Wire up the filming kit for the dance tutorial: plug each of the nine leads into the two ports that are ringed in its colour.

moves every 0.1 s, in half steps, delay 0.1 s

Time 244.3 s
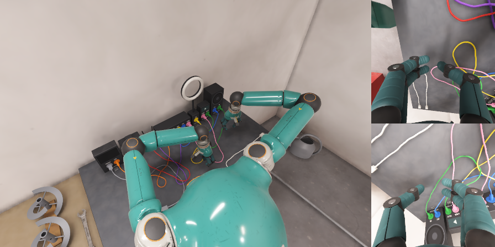C546 R551710446497599514401500484034t500474646i512525647m488525646e619640408 L513721397513599503441506580007t500513641i512488644m488488644e436654369

B500498500
B499496500
B499493500
B499489500
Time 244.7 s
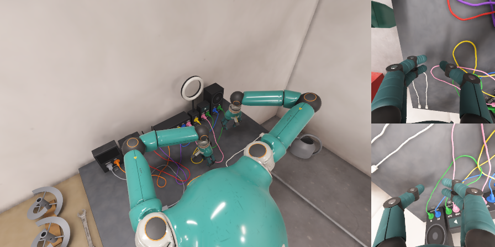C546 R552710446498599514401500484034t500474646i512525647m488525646e620640408 L514721397513599503441506580025t500522646i512480646m488480647e436654369

B498486500
B498484500
B497481500
B497478500
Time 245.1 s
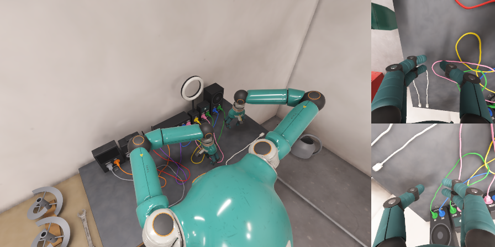C546 R557710449498599514401500484034t500474646i512525647m488525646e625640411 L520721400513599503441506580025t500522646i512479647m488480647e441654372

B497476500
B497474500
B496471500
B495469500
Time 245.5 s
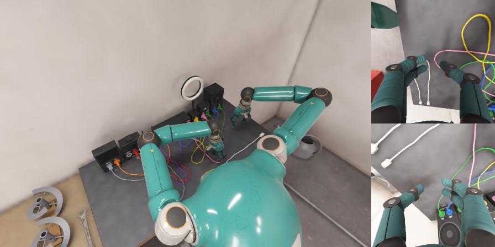C546 R567710454498599514401500484034t500474646i512525647m488525646e635640416 L529721405513599503441506580025t500522646i512479647m488480647e451654377

B495467500
B495466499
B495465499
B495463500
